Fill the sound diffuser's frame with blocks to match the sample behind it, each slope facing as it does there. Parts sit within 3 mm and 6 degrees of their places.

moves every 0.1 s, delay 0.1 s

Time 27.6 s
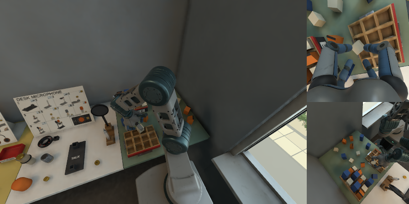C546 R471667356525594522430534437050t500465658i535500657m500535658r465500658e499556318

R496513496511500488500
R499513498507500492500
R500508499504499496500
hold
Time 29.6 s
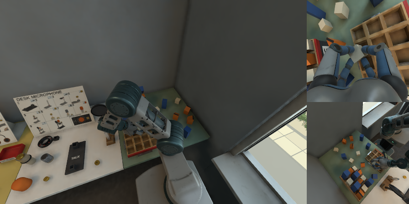C546 R473680358543582538439558446034t500473657i527500658m500526657r471500658e475566316

R500495500m500494497
R500485500m500495498
R502477501t500503499i490500496m500495498r509500496
R504474503t500503499i488500495m500493497r511500495
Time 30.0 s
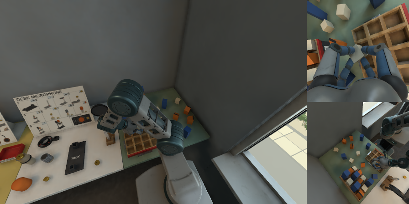C546 R473675358543582538439557445030t500476656i527500657m500525656r472500657e479563315

R511476508499503501500t500504499i487500494m500492497r512500495
R520482517497508504500i486500494m500491497r513500495
R528488524495514507500
R532492527493517509500
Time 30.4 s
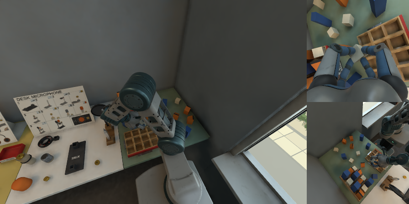C546 R479667363542585532433553449026t500478655i526500657m500523655r472500657e488559317

R532494527494519511500t500501500m500496499
R531496525494519512500m500497499
R529497524495519512500
R527498523496519512500r514500495
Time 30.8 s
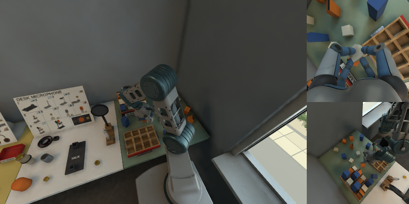C546 R492665373534593514414537466024t500478655i526500657m500521655r472500657e504557326

R526498521497520512500r514500494
R526498520498520513500
R525498519499519513500
R524498519500519513500r513500495
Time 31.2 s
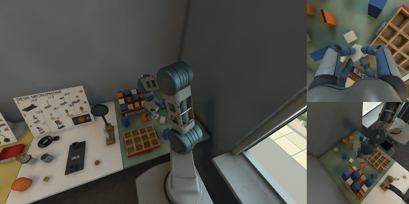C546 R504665382517599501402517495024t500478655i526500657m500521655r472500657e520556332

R524498519500519514500
R524498518501519514500
R524498518503520513500t500500501i486500493r514500494
R523499518504520513500i485500493
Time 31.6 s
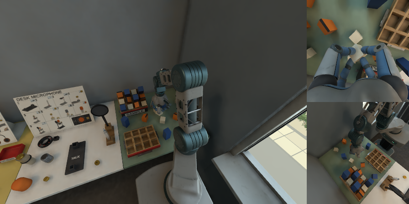C546 R512664389500600500402500519024t500478655i526500657m500521655r472500657e529556334

R523499517504519513500i486500493
R524499517505519512500t500500499i487500494m500498499
R524499517506519512500
R524499517507519511500i486500494
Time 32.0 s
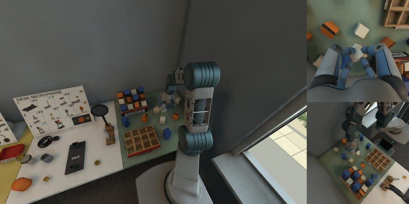C546 R521664397484598509413482546024t500478656i526500657m500521655r472500657e540556335

R525499518508519511500
R525499518508520510500
R525500518509520510500
R526503519510519509500t500500501
